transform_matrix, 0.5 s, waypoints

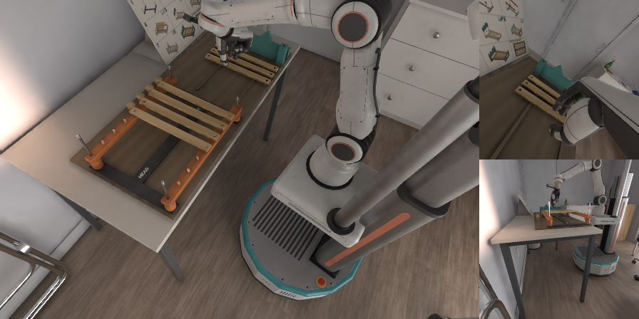R 615 -108 904, 1 -6 -100, 16 -99 6, 33, tips 21 39 177, 34 93 179, 9 93 178, -14 57 94, -30 56 85. Base. Camera 60 635 1617, 27 -46 -84, -79 -61 8
matrix: 0.987 0.159 0.014 0.615 0.160 -0.985 -0.060 -0.108 0.004 0.061 -0.998 0.904; gripper: 0.033; thumb: 0.021 0.039 0.177; index: 0.034 0.093 0.179; middle: 0.009 0.093 0.178; ring: -0.014 0.057 0.094; little: -0.030 0.056 0.085
base: 0.000 0.000 0.000

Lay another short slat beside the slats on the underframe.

matrix: 0.987 0.158 0.019 0.624 0.158 -0.986 -0.056 -0.175 0.010 0.058 -0.998 0.849; gripper: 0.032; thumb: 0.022 0.039 0.177; middle: 0.009 0.094 0.178; ring: -0.014 0.057 0.093; little: -0.030 0.056 0.084
